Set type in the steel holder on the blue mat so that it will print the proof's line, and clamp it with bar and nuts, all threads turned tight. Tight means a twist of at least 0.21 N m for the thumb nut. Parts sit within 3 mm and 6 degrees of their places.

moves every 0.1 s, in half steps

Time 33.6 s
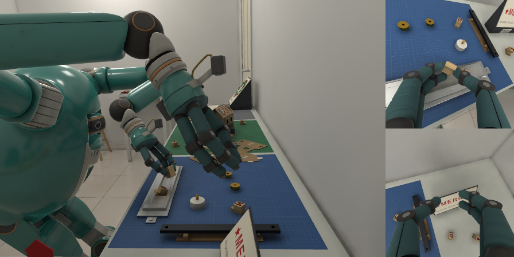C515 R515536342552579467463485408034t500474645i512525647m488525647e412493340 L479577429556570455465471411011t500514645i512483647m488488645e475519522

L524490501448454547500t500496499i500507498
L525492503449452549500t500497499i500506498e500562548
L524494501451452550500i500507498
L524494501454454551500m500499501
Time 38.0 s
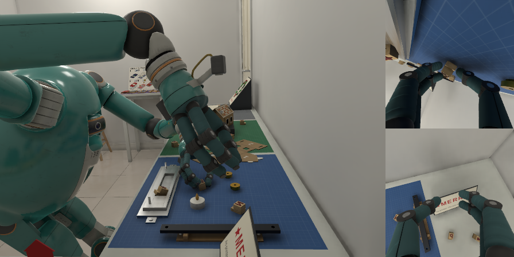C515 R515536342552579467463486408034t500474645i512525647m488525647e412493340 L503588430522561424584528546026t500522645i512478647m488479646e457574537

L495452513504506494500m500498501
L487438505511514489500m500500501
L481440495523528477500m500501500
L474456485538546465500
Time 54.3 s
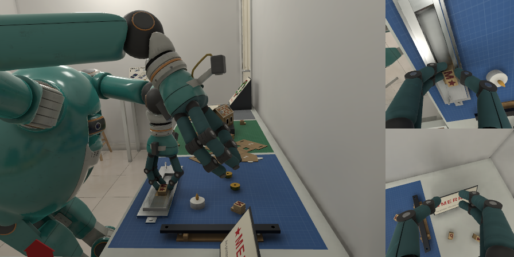C515 R515536342552579467463486408034t500474645i512525647m488525647e412493340 L478584422497600501590503457015t500517645i512487646m488482647e465531494

Lt500502500i500497500m500498500
Lt500504500i500496500m500497500
Lt500505500i500495500m500496500
Lt500506500i500492500m500495499
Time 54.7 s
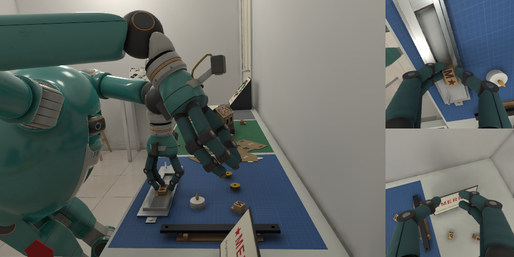C515 R515536342552579467463486408034t500474645i512525647m488525647e412493340 L478584422497600501590503457022t500521645i512483646m488479647e465531494

hold
Li500495501m500498500
hold
hold
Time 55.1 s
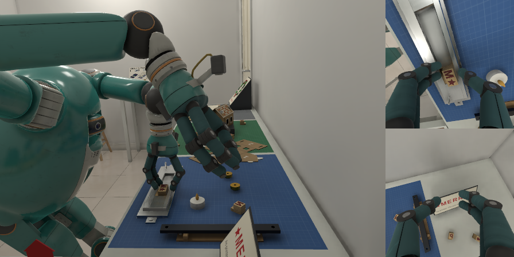C515 R515536342552579467463486408034t500474645i512525647m488525647e412493340 L478584422497600501590503457031t500525645i512476647m488476647e465531494

L501484502
L501466508499498498500
L506450534493496494500
L509448568487494488500e541500594
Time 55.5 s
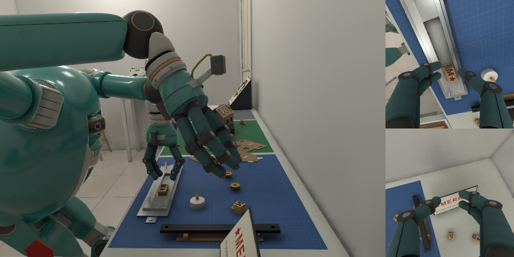C515 R515536342552579467463486408034t500474645i512525647m488525647e412493340 L479577427500600497591499459032t500525645i512476647m488476647e468528499

L513464599482492482500e543518631
L514484618478490479500
L512496625479488476500
L511500627480486473500
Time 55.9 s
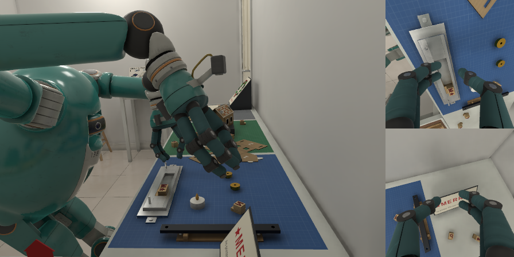C515 R515536342552579467463486408034t500474645i512525647m488525647e412493340 L482573448516598484592480467032t500525645i512476647m488476647e474533530

L511502627483484475500
L513502627486484476500
L513500627490484476500
L513502627493482477500
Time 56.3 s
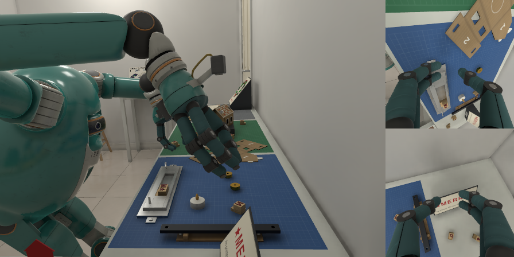C515 R515536342552579467463486408034t500474645i512525647m488525647e412493340 L485573479539589477589457483032t500525645i512476647m488476647e469537561

L514502624498480479500
L514502624501480482500
L514500624504480488500
L514502624508478492500e426470593
